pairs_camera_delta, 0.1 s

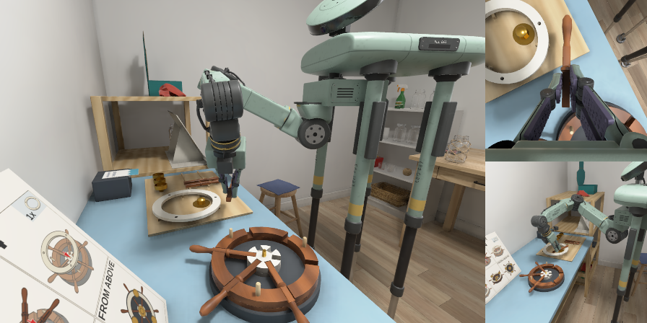R -33 66 574, 2 72 70, 100 2 -5, 11. Base. Camera 1144, 0 -96 -28

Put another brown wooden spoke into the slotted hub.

position x=+30 y=+17 z=-53 rotation rx=-0.5 ry=-10.6 rz=-3.0 grip=-5 | base forward=+0 left=+0 turn_left=+0.0
